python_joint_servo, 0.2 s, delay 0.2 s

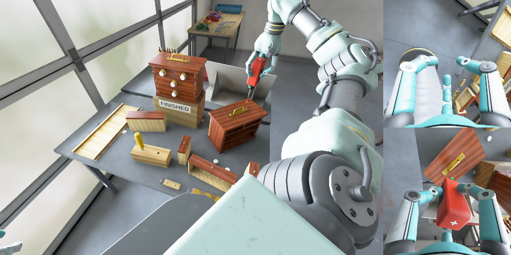R joints 114 82 -92 73 143 -143 41, 371 -652 1194, 3 0 -100, 100 7 3, 36, tips 0 -18 145, 26 15 146, -26 14 146. L joints 61 66 -60 136 105 -104 -88, 405 267 1050, 28 -14 -95, 95 -8 29, 43, tips 0 30 147, 26 -15 147, -26 -15 147. Torso joints 475. Base. Head -40 47. Camera 86 -54 1510, 52 -44 -73, -64 -77 0
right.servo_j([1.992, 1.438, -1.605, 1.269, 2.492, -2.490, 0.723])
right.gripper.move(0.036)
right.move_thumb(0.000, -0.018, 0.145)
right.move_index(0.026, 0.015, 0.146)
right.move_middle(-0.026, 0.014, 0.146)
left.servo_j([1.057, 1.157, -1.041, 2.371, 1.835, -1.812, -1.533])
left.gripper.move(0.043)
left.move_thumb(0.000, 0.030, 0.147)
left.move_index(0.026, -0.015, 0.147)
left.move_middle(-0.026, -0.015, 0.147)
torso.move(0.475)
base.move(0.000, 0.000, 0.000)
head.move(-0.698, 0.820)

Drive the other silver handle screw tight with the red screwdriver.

right.servo_j([1.996, 1.434, -1.624, 1.536, 2.554, -2.437, 0.972])
right.gripper.move(0.021)
right.move_thumb(-0.002, -0.011, 0.142)
right.move_index(0.001, 0.008, 0.135)
right.move_middle(0.002, 0.006, 0.133)
left.servo_j([1.057, 1.157, -1.041, 2.372, 1.835, -1.813, -1.531])
left.move_thumb(0.000, 0.029, 0.146)
left.move_middle(-0.026, -0.015, 0.146)
head.move(-0.696, 0.820)
